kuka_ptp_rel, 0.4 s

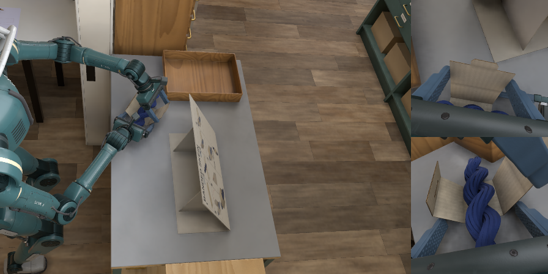R joints 30 3 -47 82 -147 41 -11, 533 128 17, 51 70 -50, 81 -58 1, 110. L joints 51 29 -48 84 -127 66 1, 621 129 75, 49 -36 -80, -59 -81 0, 89. Torso joints 370. Base. Camera 291 -816 1448, 29 48 -83, 95 -24 19

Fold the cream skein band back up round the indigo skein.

R: PTP_REL {A1 2.31, A2 -1.37, A3 0.15, A4 -2.68, A5 1.12, A6 0.12, A7 -0.55}
L: GRIP(88.1)
